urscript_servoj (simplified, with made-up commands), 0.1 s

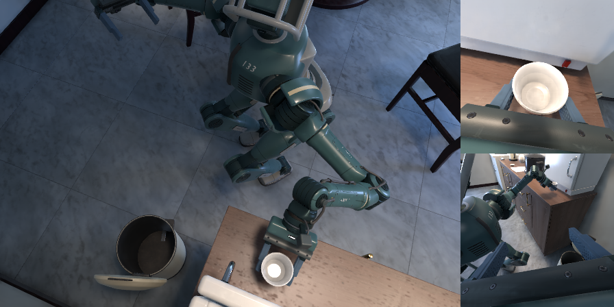R joints 89 36 -38 88 -43 91 -46, 386 -92 1061, -28 87 -40, 89 39 23, 110. L joints 125 117 -83 126 60 -89 -141, 304 601 903, 61 54 -58, 67 -74 1, 65. Torso joints 122. Camera 425 610 1707, -17 -37 -91, -92 40 0
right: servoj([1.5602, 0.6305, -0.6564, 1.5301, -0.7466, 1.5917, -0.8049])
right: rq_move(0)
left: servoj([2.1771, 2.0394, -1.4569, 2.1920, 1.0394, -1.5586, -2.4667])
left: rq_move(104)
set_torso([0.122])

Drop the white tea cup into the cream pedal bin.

left: servoj([2.2212, 1.9702, -1.4647, 2.2318, 1.1268, -1.5661, -2.4809])
left: rq_move(127)
